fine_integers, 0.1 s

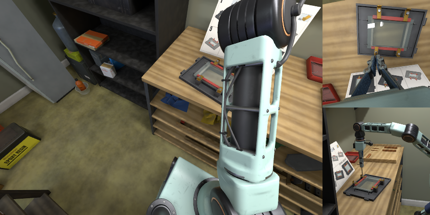R 609 96 1022, 0 0 -100, -12 99 0, 4. Base. Head 30 58. Camera -21 170 1392, 46 27 -85, 51 -86 0
60881,9639,102210,-1864,31360,34,396,0,0,0,5298,10136

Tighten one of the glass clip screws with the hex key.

60851,9708,102311,-511,31404,-35,33,-2,-6,0,5303,10138
